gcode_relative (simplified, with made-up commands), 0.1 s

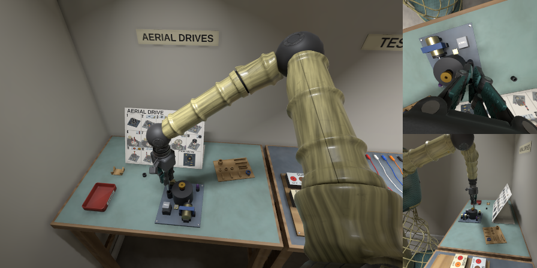R 657 -153 965, -1 0 -100, 90 44 -1, 7. Base. Head -28 39. Camera 127 -40 1634, 69 -36 -64, -46 -89 0

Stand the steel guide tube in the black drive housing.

G91 G1 X0.0 Y-0.3 Z-0.4 A0.0 B0.0 C0.0 S0.4
